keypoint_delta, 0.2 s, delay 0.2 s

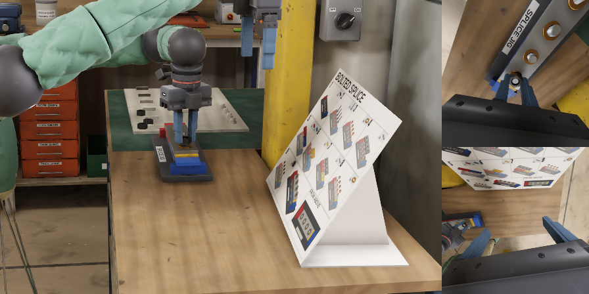R 73 250 1337, 0 100 0, 28 0 -96, 110. L -68 497 1625, -1 100 0, 85 0 52, 23. Camera 581, 1 30 95, 100 -3 0

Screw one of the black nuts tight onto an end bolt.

R500500500499499500499499500 L499498500511501508489501494
